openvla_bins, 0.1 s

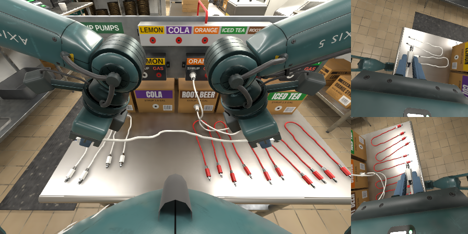R 195 48 320, 58 57 58, 0 72 -70, 16. L -194 45 320, -58 56 59, 1 -72 69, 16. Base. Head 0 46. Camera 520, 0 -70 -72

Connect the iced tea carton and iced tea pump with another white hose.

128 128 128 128 128 128 0 128 128 128 128 128 128 0 128 117 128 128 128
